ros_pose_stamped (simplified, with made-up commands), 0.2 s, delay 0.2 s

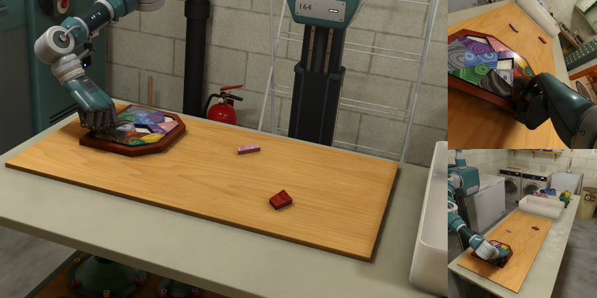R 611 -350 32, 0 1 -100, 10 99 1, 7, tips 18 31 107, 18 61 108, 6 45 63, -10 43 56, -22 42 51. Base. Camera 1771 382 656, -85 -31 -43, -37 93 7
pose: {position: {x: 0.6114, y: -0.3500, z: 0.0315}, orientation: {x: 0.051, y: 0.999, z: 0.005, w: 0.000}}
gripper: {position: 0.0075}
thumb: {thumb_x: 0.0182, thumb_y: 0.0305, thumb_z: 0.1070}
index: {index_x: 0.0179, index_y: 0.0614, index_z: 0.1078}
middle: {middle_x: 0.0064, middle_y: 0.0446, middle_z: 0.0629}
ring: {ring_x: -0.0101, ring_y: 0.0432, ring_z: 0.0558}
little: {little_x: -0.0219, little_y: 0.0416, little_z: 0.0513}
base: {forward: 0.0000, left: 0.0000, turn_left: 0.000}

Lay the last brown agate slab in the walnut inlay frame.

pose: {position: {x: 0.6115, y: -0.3504, z: 0.0316}, orientation: {x: 0.052, y: 0.999, z: 0.005, w: 0.000}}
gripper: {position: 0.0057}
thumb: {thumb_x: 0.0181, thumb_y: 0.0295, thumb_z: 0.1070}
index: {index_x: 0.0179, index_y: 0.0604, index_z: 0.1078}
middle: {middle_x: 0.0065, middle_y: 0.0446, middle_z: 0.0628}
ring: {ring_x: -0.0103, ring_y: 0.0435, ring_z: 0.0555}
little: {little_x: -0.0213, little_y: 0.0408, little_z: 0.0514}
base: {forward: 0.0001, left: 0.0000, turn_left: 0.000}
